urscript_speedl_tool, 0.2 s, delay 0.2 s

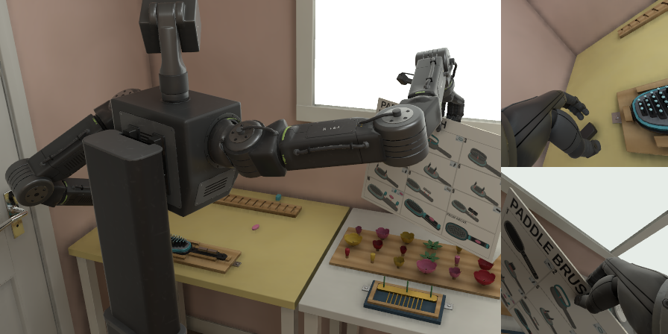R 456 476 1304, 0 100 0, 68 0 73, 0, tips 12 30 105, 16 42 105, 4 41 103, -11 38 102, -23 41 92. L -424 882 1558, 0 100 0, 13 0 -99, 43, tips 13 -11 104, 20 -67 105, 5 -67 106, -8 -34 55, -18 -33 50. Base. Camera 1758, -1 40 92, 100 4 0

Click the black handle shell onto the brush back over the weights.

speedl(in_tool([0.004, 0.002, -0.001, 0.00, 0.00, 0.00]), a=5) # right
rq_move(255) # right
set_thumb([0.000, 0.000, 0.000]) # right
set_index([0.000, 0.000, 0.000]) # right
set_middle([0.000, 0.000, 0.000]) # right
set_ring([0.000, 0.000, 0.000]) # right
set_little([0.000, 0.000, 0.000]) # right
speedl(in_tool([-0.026, -0.016, 0.084, -0.01, -0.01, -0.03]), a=5) # left
rq_move(117) # left
set_thumb([0.000, 0.000, 0.000]) # left
set_index([0.000, 0.000, 0.000]) # left
set_middle([0.000, 0.000, 0.000]) # left
set_ring([0.000, 0.000, 0.000]) # left
set_little([0.000, 0.000, 0.000]) # left
set_base([0.000, 0.000, 0.00])
